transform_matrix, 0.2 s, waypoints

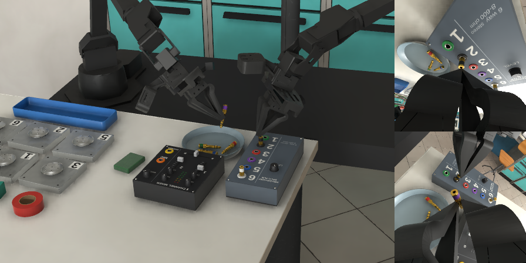R 424 -13 1004, 8 69 -72, 71 47 53, 5. L 413 70 975, 25 -44 -86, 87 49 1, 0. Camera 1536 362 1623, -82 -31 -49, -33 94 -5
right matrix: -0.697 0.712 0.083 0.424 0.557 0.465 0.688 -0.013 0.451 0.525 -0.721 1.004; gripper: 0.005
left matrix: -0.416 0.873 0.255 0.413 0.755 0.488 -0.438 0.070 -0.506 0.010 -0.862 0.975; gripper: 0.000

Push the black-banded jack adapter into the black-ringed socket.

right matrix: -0.698 0.711 0.084 0.424 0.557 0.466 0.687 -0.013 0.450 0.526 -0.722 1.004; gripper: 0.000
left matrix: -0.396 0.879 0.264 0.413 0.770 0.475 -0.425 0.071 -0.499 0.034 -0.866 0.976; gripper: 0.024
